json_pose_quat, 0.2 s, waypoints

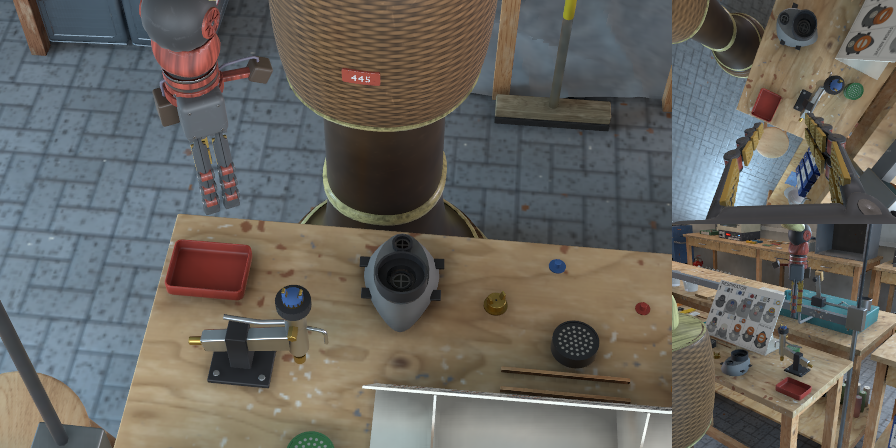R 552 -123 313, -1 0 -100, 85 53 -1, 68. Camera 1411 261 1405, -59 -15 -79, -21 98 -4
{"arm": {"position": [0.552, -0.123, 0.313], "rotation": [0.004, -0.486, -0.874, 0.004], "gripper": 0.068}}

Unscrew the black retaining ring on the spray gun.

{"arm": {"position": [0.615, -0.034, 0.275], "rotation": [0.000, -0.636, -0.772, 0.000]}}
